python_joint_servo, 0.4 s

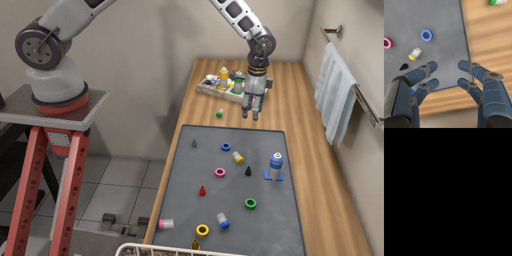R joints 77 50 88 0 42 -67, 320 -618 142, 0 0 -100, 98 -18 0, 35, tips 18 -26 146, 18 26 146, -18 25 146, -18 -25 146. Torso joints 562. Base. Camera -582 -596 739, 78 17 -60, 20 -98 -1
arm.servo_j([1.350, 0.875, 1.528, -0.002, 0.738, -1.171])
arm.gripper.move(0.035)
arm.move_thumb(0.018, -0.026, 0.146)
arm.move_index(0.018, 0.026, 0.146)
arm.move_middle(-0.018, 0.025, 0.146)
arm.move_ring(-0.018, -0.025, 0.146)
torso.move(0.562)
base.move(0.000, 0.000, 0.000)

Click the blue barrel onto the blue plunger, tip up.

arm.servo_j([1.518, 0.978, 1.338, 0.004, 0.829, -0.775])
arm.move_index(0.018, 0.025, 0.147)
arm.move_middle(-0.018, 0.026, 0.147)
arm.move_ring(-0.018, -0.026, 0.146)
